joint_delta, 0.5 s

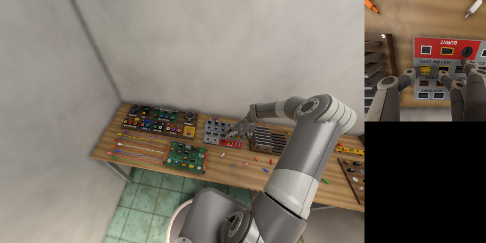R joints 12 61 23 88 -41 44 -94, 658 50 46, -1 4 -100, -27 96 4, 19, tips 0 -22 175, 30 94 177, 0 20 177, -30 95 176. Torso joints 869. Base. Head 26 53. Camera 6 189 930, 53 26 -80, 44 -90 0

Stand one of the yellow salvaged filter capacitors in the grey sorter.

R500506499497501497502485t500520492i500500500m500470486r500500500 B500500500 E499500
